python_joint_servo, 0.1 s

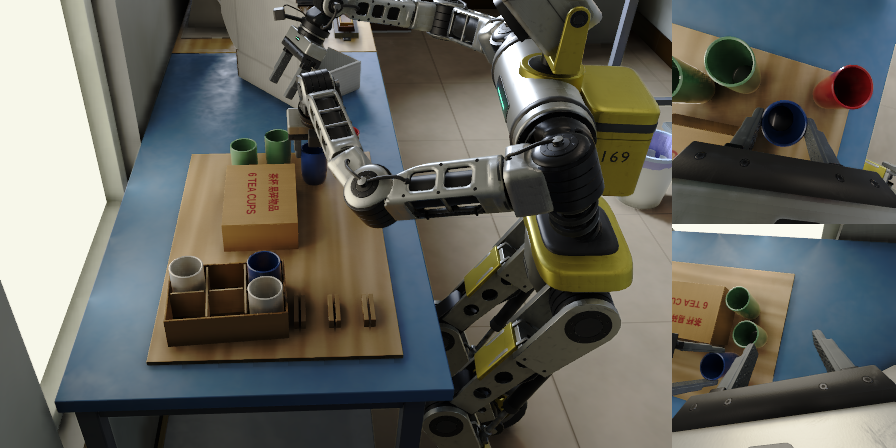R joints 59 67 -47 98 -97 71 -4, 530 -335 164, 49 27 -83, 49 -87 0, 77. L joints 66 -11 -67 67 -118 80 -12, 447 -194 84, 6 -41 -91, -99 -15 0, 56. Torso joints 368. Base. Camera 335 1071 860, 4 -79 -61, -100 -6 1
right.servo_j([1.023, 1.175, -0.822, 1.709, -1.701, 1.239, -0.074])
right.gripper.move(0.077)
left.servo_j([1.158, -0.188, -1.166, 1.177, -2.060, 1.400, -0.211])
left.gripper.move(0.056)
torso.move(0.368)
base.move(0.000, 0.000, 0.000)

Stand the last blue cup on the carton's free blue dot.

right.servo_j([1.023, 1.176, -0.821, 1.710, -1.701, 1.239, -0.074])
left.servo_j([1.168, -0.189, -1.161, 1.182, -2.054, 1.410, -0.205])
left.gripper.move(0.052)
